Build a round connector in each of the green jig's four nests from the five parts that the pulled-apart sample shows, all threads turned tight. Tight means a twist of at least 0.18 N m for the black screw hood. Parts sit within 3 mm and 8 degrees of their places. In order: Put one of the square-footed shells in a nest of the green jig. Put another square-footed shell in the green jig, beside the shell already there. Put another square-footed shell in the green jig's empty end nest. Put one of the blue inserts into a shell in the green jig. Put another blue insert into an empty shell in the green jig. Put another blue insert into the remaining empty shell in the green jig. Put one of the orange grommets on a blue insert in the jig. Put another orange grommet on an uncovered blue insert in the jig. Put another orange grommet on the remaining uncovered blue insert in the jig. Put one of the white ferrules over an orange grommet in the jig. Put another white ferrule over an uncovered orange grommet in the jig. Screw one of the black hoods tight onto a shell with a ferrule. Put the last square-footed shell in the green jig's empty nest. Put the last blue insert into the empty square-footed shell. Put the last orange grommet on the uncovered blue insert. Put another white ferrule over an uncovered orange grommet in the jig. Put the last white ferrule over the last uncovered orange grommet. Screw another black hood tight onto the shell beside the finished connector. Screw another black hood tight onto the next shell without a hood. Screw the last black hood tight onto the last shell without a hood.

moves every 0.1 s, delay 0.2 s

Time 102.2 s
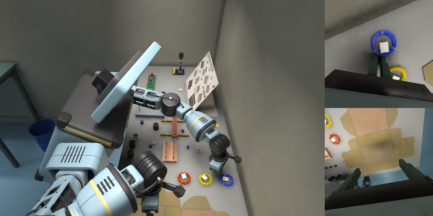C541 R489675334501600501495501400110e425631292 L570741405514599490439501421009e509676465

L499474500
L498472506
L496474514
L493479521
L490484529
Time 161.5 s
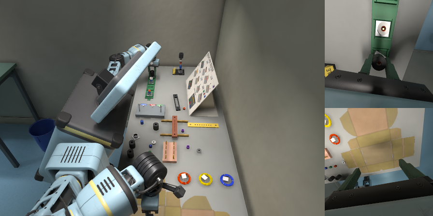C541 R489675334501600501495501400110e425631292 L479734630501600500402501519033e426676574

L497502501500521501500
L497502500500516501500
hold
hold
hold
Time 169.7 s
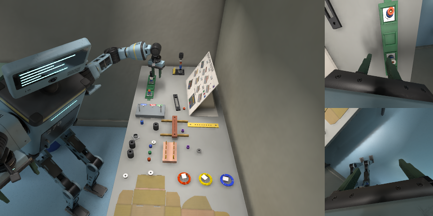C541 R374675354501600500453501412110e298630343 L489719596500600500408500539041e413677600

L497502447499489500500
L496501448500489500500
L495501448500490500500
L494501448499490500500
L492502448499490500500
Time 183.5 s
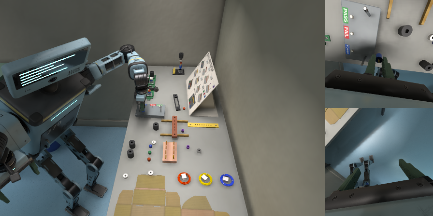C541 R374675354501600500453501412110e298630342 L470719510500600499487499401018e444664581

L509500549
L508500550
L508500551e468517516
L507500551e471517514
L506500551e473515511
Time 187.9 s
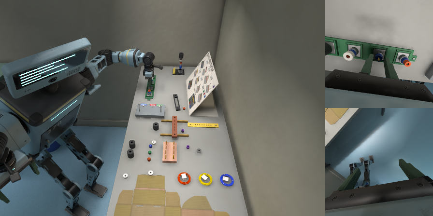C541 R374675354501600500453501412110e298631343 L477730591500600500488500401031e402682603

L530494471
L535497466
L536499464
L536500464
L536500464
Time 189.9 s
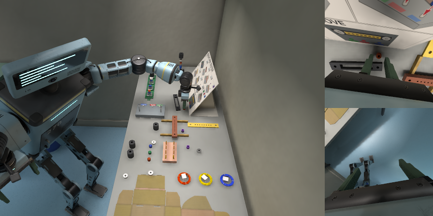C541 R374675354501600500453501412110e298631342 L536738533500600500488500401031e463669554

L500502500
hold
hold
L500500500500500500469
hold
hold
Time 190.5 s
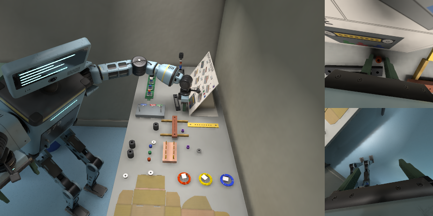C541 R374675354501600500453501412110e298630342 L536742533501600500488500401031e463670553

hold
L500499500
L500490501
L500479501500500501500
L497473503
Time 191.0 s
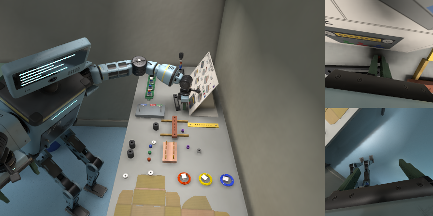C541 R374675354501600500453501412110e298630342 L536742533501600500488500401008e463670553

L493473506
L488476512
L482481518
L476487523
L472492528
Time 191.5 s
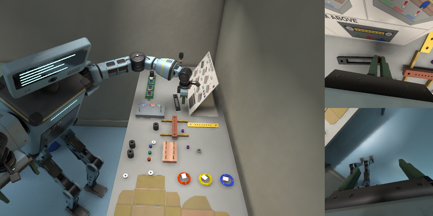C541 R374675354501600500453501412110e298630342 L532728537500600500487500401008e458664562

Re500501500 L467496532e470500540
L463499535
L462500537
L462500537
L462500537
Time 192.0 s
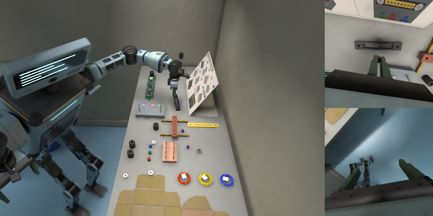C541 R374675354501600500453501412110e298631342 L517725552500600500487500401008e445665580

L462500537
L462500537
L462500537e458520519
L464500535
L466501533500500500500
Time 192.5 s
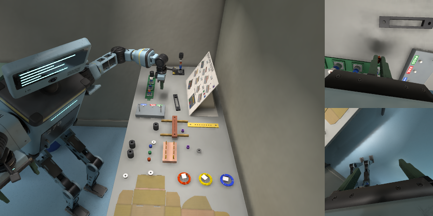C541 R374675354501600500453501412110e298631342 L494725574500600500487500401008e419676598

L471502529
L476503523
L484505516e483507503
L491506509e490508501
L496504504e497504500
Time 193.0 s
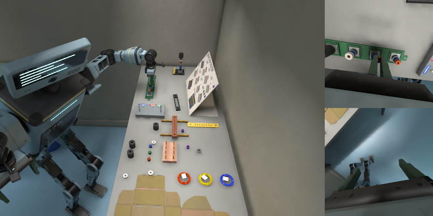C541 R374675354501600500453501412110e298631342 L478726590500600500488500401008e402682603

L499502501
hold
hold
L500503499
L500506499
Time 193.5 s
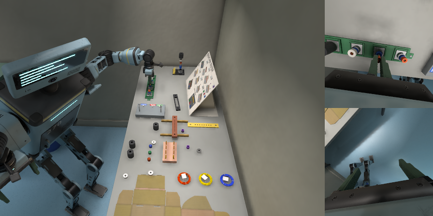C541 R374675354501600500453501412110e298631342 L477727591500600500488500401008e401683603

L500507500
L500506500
L500506500
L500507500
L500510500
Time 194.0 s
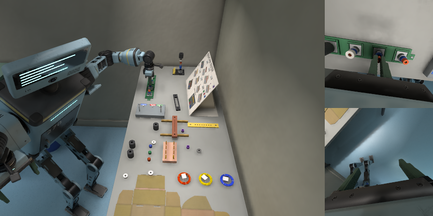C541 R374675354501600500453501412110e298631342 L477730591500600500488500401008e401683603

L500512500
L500511500
hold
hold
L500504501
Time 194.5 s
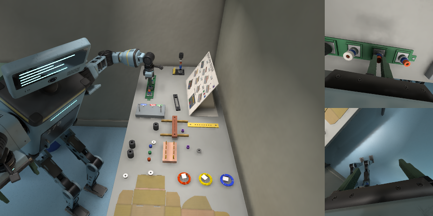C541 R373675354501600500453501412110e298631342 L477732591501600500488500401013e401683603

L500501500500500501514
hold
L500500500
hold
L500498500
L500491499500498499500
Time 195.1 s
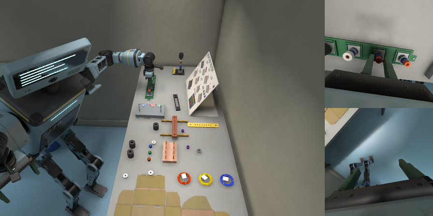C541 R374675354501600500453501412110e298631342 L477732591500600500488500401027e401683603

L500483497500497500509e503502499
L501481490500497500500e506499499
L502483480500497500500e506493500
L502488467500495500500e509488500
L503492457500494500500e514491498
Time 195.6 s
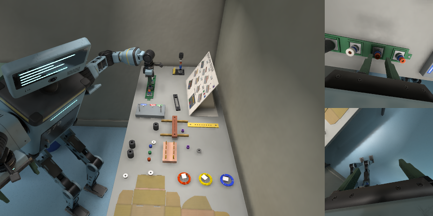C541 R374675354501600500453501412110e298631342 L477726588500600500492500400036e403682602

L504496450500494500500
L504499447500493500500
L503501447500493501500
L503500447499493500500
L504500446499493500500
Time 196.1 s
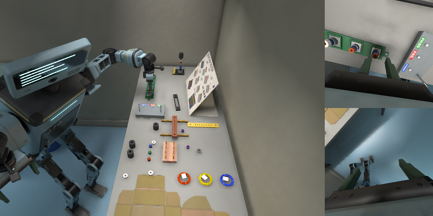C541 R374675354501600500453501412110e298631343 L479722566500600501502501400036e411677601

L504500446499493500500
L504500446500493500500
L504500447500493500500
L504500447499493500500
Re499500500 L504500446499493500500e536485471
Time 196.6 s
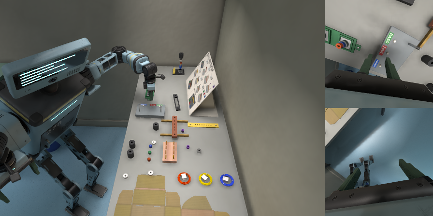C541 R374675354501600500453501412110e298631343 L481723537500600501515501401036e429671593

L504500446500493500500e536483467
L504499447500493500500
L504500447499493500500
L504500447499493500500
L504500446500493500500e527490456
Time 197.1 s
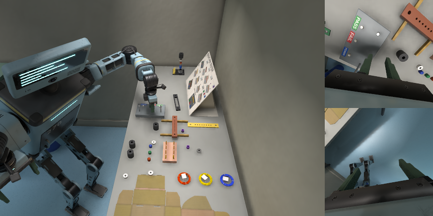C541 R374675354501600500453501412110e298631343 L483722507500600501528501404036e449663576

L504500446500494500500e524491454
L504501447499494499500e520493454
L504503451499494499500
L503506457500494500500
L502511464500495500500
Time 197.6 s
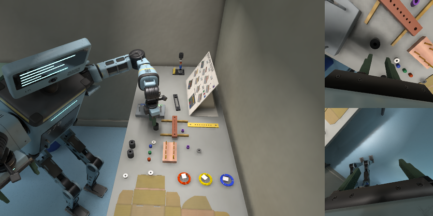C541 R374675354501600500453501412110e298631343 L485723478500600501540501408036e463659551

L502519472500495500500
L502525479499496500500
L501529488499497500500e503511487
L501529495500497499500e502510491
L500523498
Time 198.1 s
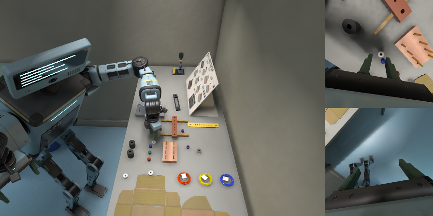C541 R374675354501600500453501412110e298631343 L486732459499600500549501413036e468663532

L500517500
L500509500499500500500
hold
hold
hold
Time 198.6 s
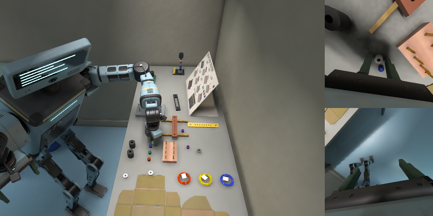C541 R374675354501600500453501412110e298631343 L486742458500600500551500414036e469667530

L500499500500500500482
hold
hold
hold
L500495500
